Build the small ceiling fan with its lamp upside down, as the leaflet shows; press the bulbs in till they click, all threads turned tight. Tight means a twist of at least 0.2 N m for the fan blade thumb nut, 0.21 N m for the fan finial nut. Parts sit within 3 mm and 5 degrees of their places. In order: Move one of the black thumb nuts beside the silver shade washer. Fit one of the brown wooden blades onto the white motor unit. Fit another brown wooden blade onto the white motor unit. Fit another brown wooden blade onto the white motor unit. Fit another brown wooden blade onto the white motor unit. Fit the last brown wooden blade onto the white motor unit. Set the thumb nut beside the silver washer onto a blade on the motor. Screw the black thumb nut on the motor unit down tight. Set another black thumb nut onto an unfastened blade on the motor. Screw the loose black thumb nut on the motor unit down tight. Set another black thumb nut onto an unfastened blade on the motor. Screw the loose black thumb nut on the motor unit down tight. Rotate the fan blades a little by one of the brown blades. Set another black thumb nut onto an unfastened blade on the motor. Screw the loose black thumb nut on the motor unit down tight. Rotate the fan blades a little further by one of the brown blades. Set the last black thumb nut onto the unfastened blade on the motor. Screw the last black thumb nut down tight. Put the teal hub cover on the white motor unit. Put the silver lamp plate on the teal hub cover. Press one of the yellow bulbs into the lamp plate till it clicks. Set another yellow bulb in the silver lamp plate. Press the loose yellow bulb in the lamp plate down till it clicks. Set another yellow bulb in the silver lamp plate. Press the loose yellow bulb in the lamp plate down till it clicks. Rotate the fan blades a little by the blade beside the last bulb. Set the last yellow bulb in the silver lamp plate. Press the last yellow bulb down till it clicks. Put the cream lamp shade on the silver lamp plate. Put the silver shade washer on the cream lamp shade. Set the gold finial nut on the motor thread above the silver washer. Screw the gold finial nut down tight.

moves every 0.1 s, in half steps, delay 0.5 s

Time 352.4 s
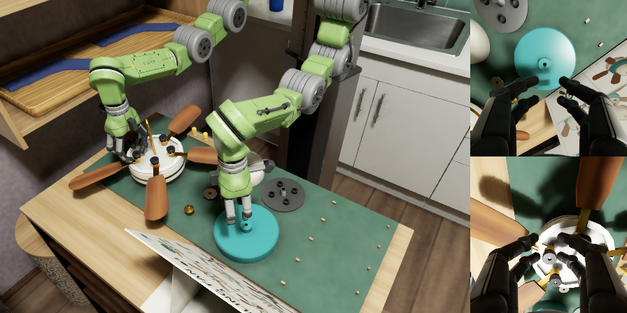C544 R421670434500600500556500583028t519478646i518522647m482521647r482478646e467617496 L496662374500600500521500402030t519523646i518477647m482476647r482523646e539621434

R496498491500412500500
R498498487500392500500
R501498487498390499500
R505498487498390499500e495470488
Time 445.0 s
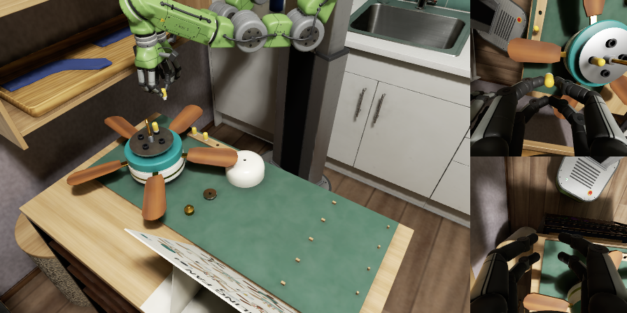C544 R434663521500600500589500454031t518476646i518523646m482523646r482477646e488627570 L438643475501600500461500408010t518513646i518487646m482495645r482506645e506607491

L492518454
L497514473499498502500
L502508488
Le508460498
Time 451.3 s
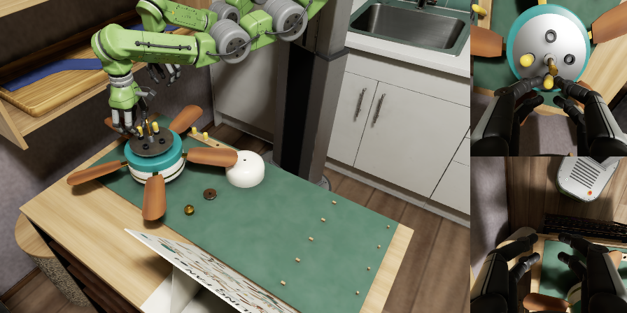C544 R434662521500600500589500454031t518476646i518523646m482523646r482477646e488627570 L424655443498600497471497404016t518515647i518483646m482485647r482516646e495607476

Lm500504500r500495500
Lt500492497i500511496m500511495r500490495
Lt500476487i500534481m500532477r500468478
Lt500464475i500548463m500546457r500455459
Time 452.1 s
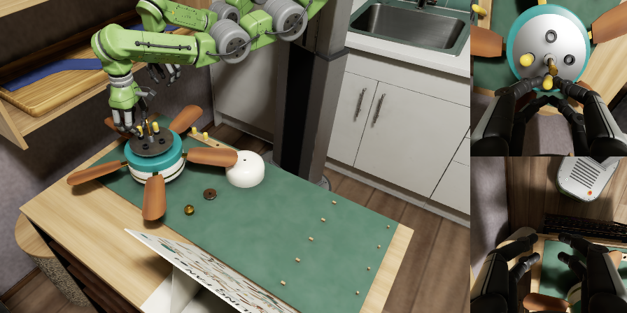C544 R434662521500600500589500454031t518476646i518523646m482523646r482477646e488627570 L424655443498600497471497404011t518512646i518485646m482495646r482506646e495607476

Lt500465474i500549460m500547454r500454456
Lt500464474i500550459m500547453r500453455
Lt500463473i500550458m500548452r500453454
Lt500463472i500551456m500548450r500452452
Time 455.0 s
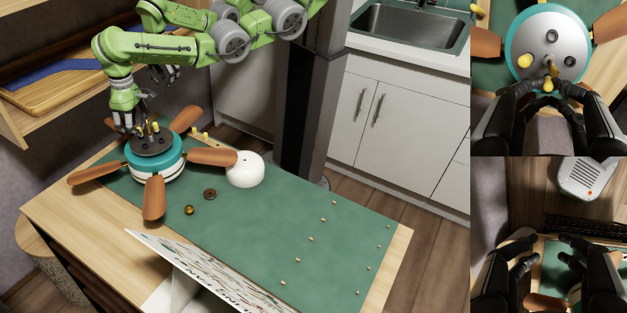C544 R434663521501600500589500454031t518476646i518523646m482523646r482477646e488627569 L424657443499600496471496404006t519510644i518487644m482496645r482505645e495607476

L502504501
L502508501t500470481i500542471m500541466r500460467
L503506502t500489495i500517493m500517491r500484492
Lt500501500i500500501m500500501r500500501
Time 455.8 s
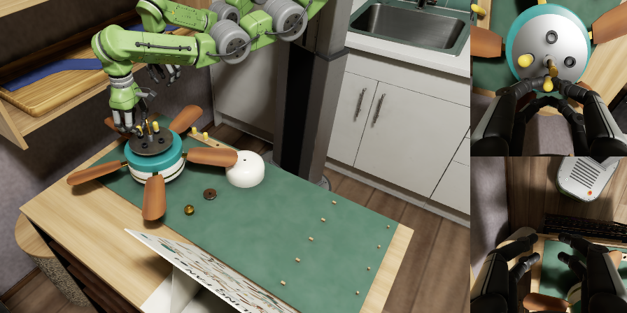C544 R434662521500600500589500454031t518476646i518523646m482523646r482477646e488627570 L424656443498600497471496404007t519510645i518487644m482496645r482505645e495607476

Lt500507501i500493501m500489501r500509501
Lr500509501
Lt500502501i500498501m500492501r500507501
Li500501501r500504501
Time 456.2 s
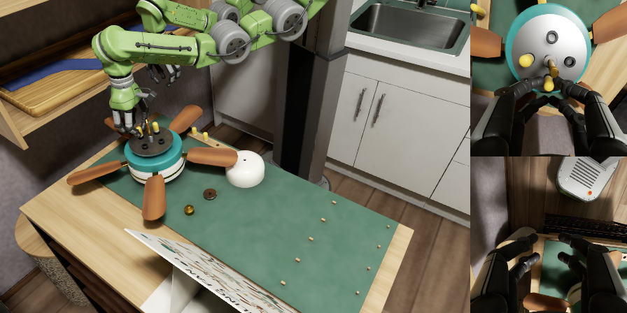C544 R434662521500600500589500454031t518476646i518523646m482523646r482477646e488627570 L424656443498600497471496404012t519513645i518485645m482493646r482507646e495607476

L502490501t500499501i500503501
L502478501
L503458502r500501500
L505444503500498500500
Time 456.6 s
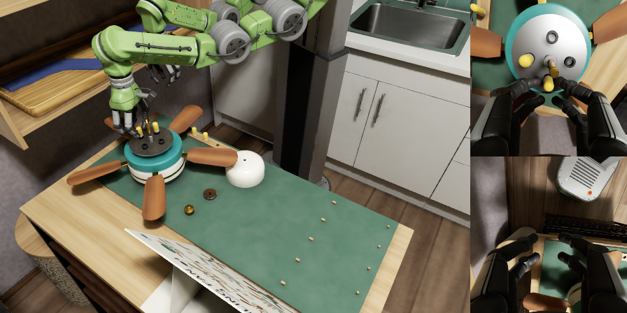C544 R434662521500600500589500454031t518476646i518523646m482523646r482477646e488627570 L424656443498600497471496404022t519518645i518480645m482487646r482513645e495607476

L510434510500488500500
L517432519500474500500
L528444532501454498500
L537460544503436499500
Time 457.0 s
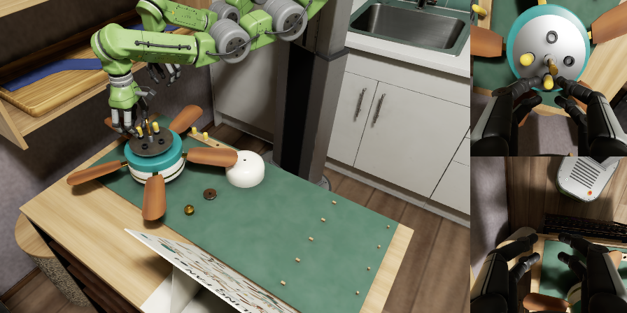C544 R434662521500600500589500454031t518476646i518523646m482523646r482477646e488627570 L424654443498600497471496404022t519519647i518481647m482481647r482518647e495606476

L546478552503420499500
L553492553503410499500
L558508552503406499500
L563520547503404499500
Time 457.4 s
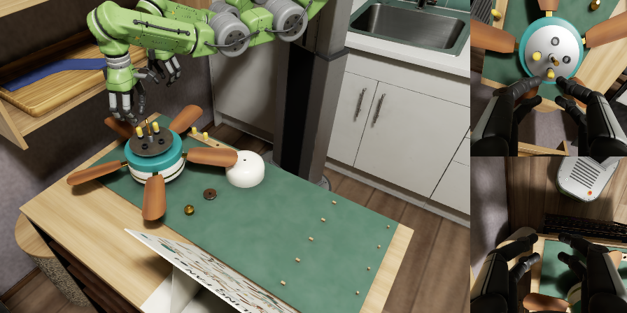C544 R434662521500600500589500454031t518476646i518523646m482523646r482477646e488627570 L425641445498600496481496402021t519519647i518481647m482481647r482519646e495601477

L564534541504404498500
L567546536504404498500
L568558530503406499500
L568568523502408501500
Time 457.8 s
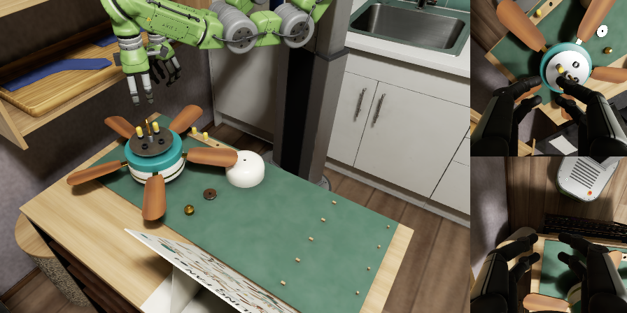C544 R434663521501600500589500454031t518476646i518523646m482523646r482477646e488627570 L434636455499600497535497407021t519519647i518481647m482481647r482519646e502602482

L567578515502412501500
L568584514503418499500
L567590508501422498500
L562590505500426500500
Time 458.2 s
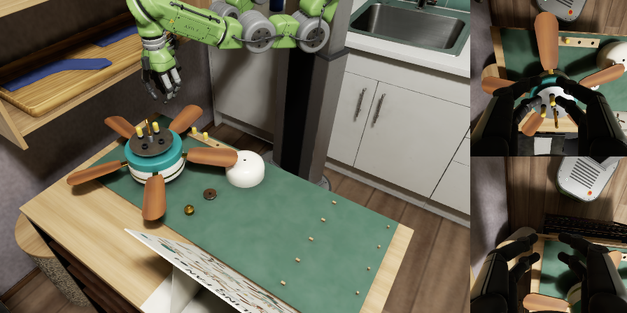C544 R434662521501600500589500454031t518476646i518523646m482523646r482477646e488627570 L447642464501600498588499452021t519519647i518481647m482481647r482519646e515607489

L554580503500438500500
L541564501500454500500
L527546502500470500500
L515528502500484500500
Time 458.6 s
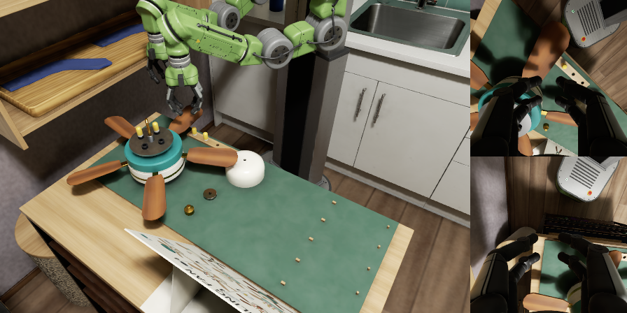C544 R435662521501600500589500454031t518476646i518523646m482523646r482477646e488627570 L461658468500600500599500515021t519519647i518481647m482481647r482519646e529623493

L506512501500494500500
hold
hold
hold
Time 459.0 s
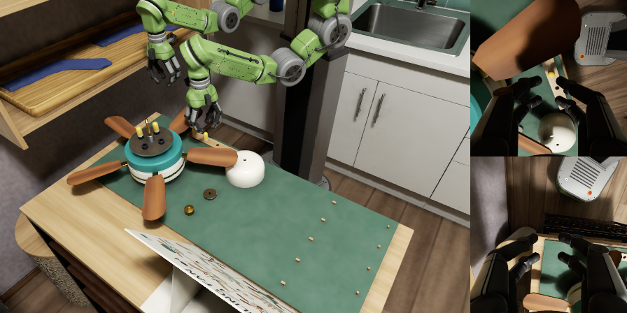C544 R435662521500600500589500454031t518476646i518523646m482523646r482477646e488627569 L473675468500600500582500558021t519519647i518481647m482481647r482519646e539640496

hold
L500500500
hold
hold
hold
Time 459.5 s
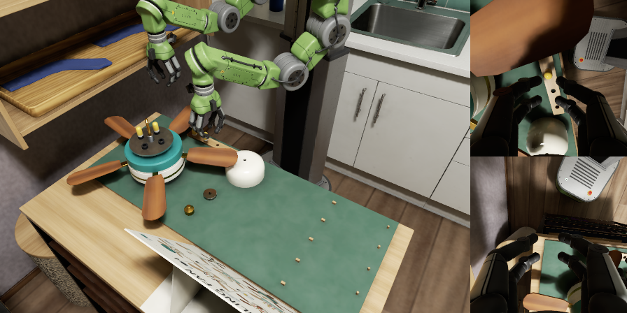C544 R434662521500600500589500454031t518476646i518523646m482523646r482477646e488627569 L474679469500600500577500564021t519519647i518481647m482481647r482519646e541644497

L502504501
L501510503
L499520502e502506501
L499528502e503508502
L501528503
L501520503
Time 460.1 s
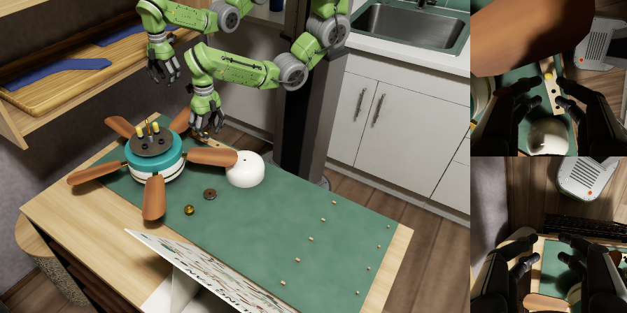C544 R434662521500600500589500454031t518476646i518523646m482523646r482477646e488627569 L474679468500600500577500563021t519519647i518481647m482481647r482519646e541644496

L502508501
hold
hold
Lt500496500i500503500m500503500r500498500
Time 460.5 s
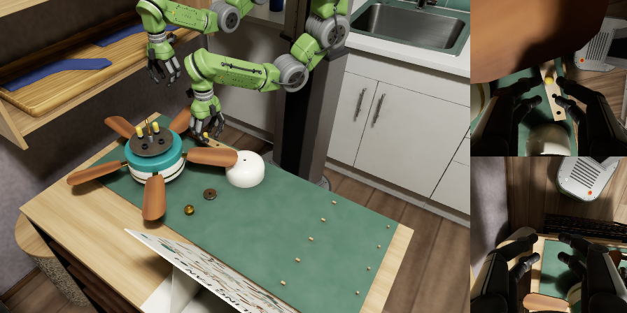C544 R434663521500600500589500454031t518476646i518523646m482523646r482477646e488627569 L474685469500600500577500563021t519519647i518481647m482481647r482519646e541645497

Lt500494500i500505500m500505500r500495500
Lt500494500i500505500
Lt500494500i500505500m500505500r500495500
Lt500499500i500501500m500505500r500495500
L502500501t500500499m500505500r500495500
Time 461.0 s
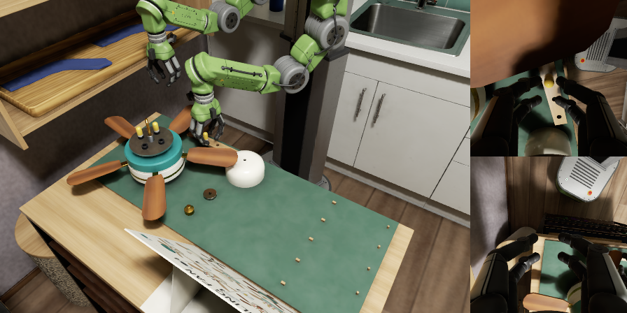C544 R434662521500600500589500454031t518476646i518523646m482523646r482477646e488627569 L474687469500600500577500563021t519519647i518481647m482481647r482519646e542646497

Lm500505500r500495500
Lm500505500r500495500
Lm500505500r500495500
Li500503499m500501500r500499500
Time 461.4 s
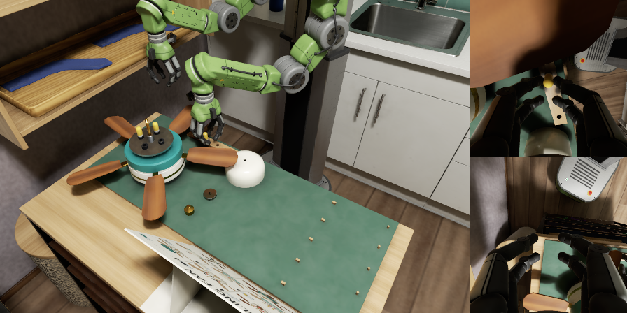C544 R434662521500600500589500454031t518476646i518523646m482523646r482477646e488627569 L474686469500600500577500563013t519513647i518485647m482486647r482514647e542646497

Lt500493498i500511496m500508496r500492496
Lt500487495i500520492m500516491r500484491
Lt500483492i500524488m500521487r500479487
Li500523489r500480489
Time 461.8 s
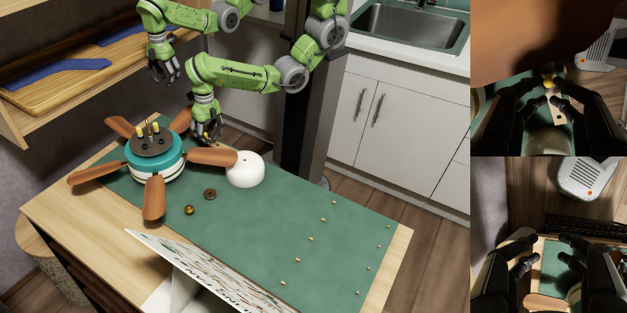C544 R434662521500600500589500454031t518476646i518523646m482523646r482477646e488627569 L474687469500600500577500563013t519514647i518485647m482492647r482509647e542646497

Lt500483492i500523489m500520489r500480489
hold
hold
L502492501
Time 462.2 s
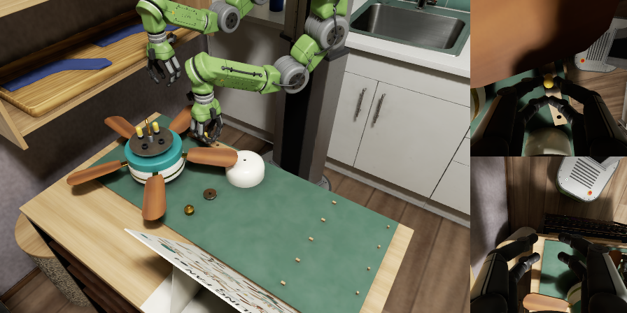C544 R434662521500600500589500454031t518476646i518523646m482523646r482477646e488627569 L474687469500600500577500563011t519513647i518486647m482494646r482506646e542647497

L502484501
L500468500
L498452496500498500500
L490434485500492500500
L481424473500488500500
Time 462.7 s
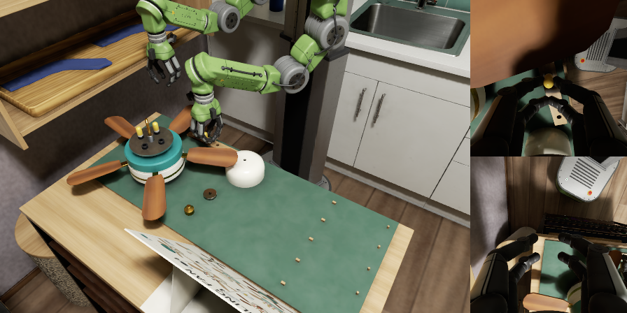C544 R434662521500600500589500454031t518476646i518523646m482523646r482477646e488627569 L474687469500600500577500563009t519512646i518487646m482495645r482505645e542647497

L470418460500480500500
L463418449500474500500
L455422437500470500500
L450430430500466500500
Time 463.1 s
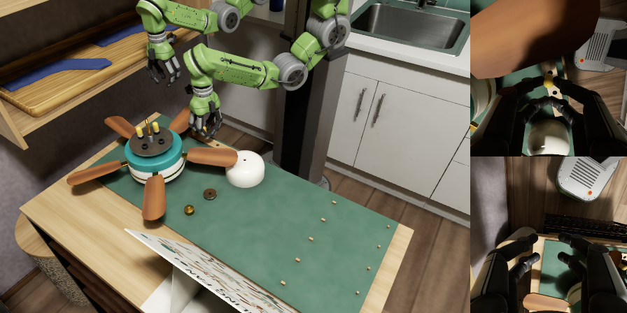C544 R434662521500600500589500454031t518476646i518523646m482523646r482477646e488627569 L473680468500600500577500564009t519512646i518487646m482495645r482505645e541643496

L446444425500462500500
L444458424499462502500
L451476433497466501500
L460490445497470501500
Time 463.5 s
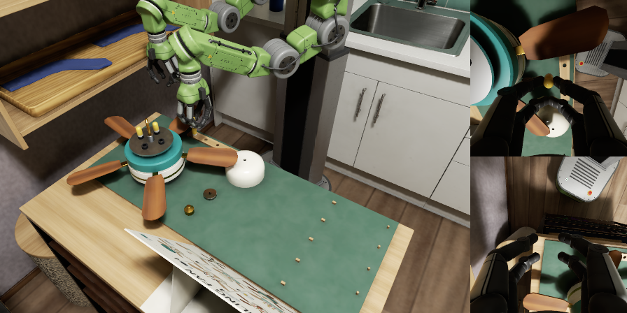C544 R434662521500600500589500454031t518476646i518523646m482523646r482477646e488627569 L466661458500600500565500576009t519512646i518487646m482495645r482505645e532629491

L473498462499480502500
L487502479498490503500
L497504494498496503500
Le507466504
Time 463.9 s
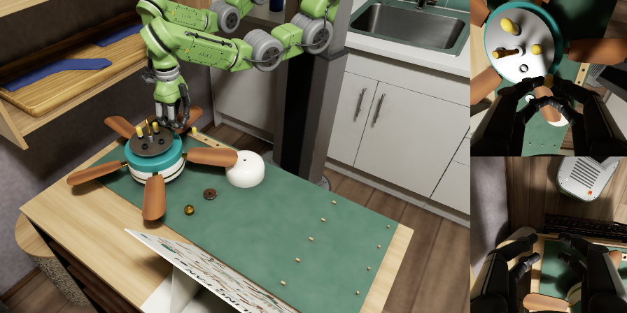C544 R434662521500600500589500454031t518476646i518523646m482523646r482477646e488627570 L454651442500600501542499591009t519512646i518487646m482495645r482505645e518616480

hold
Le507460504
Le507460504
Le507458504
